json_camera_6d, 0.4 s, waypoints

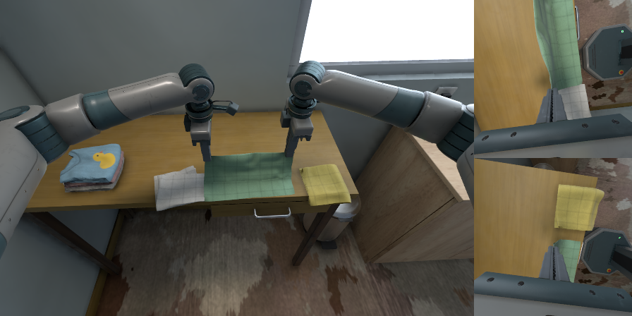R 167 -19 744, 0 63 77, 5 77 -63, 2. L -95 -5 731, 0 64 77, 5 77 -64, 2. Base. Head -3 49. Camera 1489, 0 -66 -76
{"right": {"position": [0.167, -0.019, 0.744], "rotation": [0.999, -0.042, 0.028, 0.051, 0.773, -0.632], "gripper": 0.002}, "left": {"position": [-0.095, -0.005, 0.731], "rotation": [0.999, -0.037, 0.033, 0.049, 0.769, -0.638], "gripper": 0.002}, "base": [0.000, 0.000, 0.000], "head": [-0.050, 0.851]}

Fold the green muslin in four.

{"right": {"position": [0.169, -0.003, 0.717], "rotation": [0.999, -0.038, 0.032, 0.049, 0.812, -0.582], "gripper": 0.005}, "left": {"position": [-0.093, 0.009, 0.704], "rotation": [0.999, -0.039, 0.032, 0.050, 0.808, -0.587], "gripper": 0.005}, "base": [0.000, 0.000, 0.000], "head": [-0.051, 0.851]}
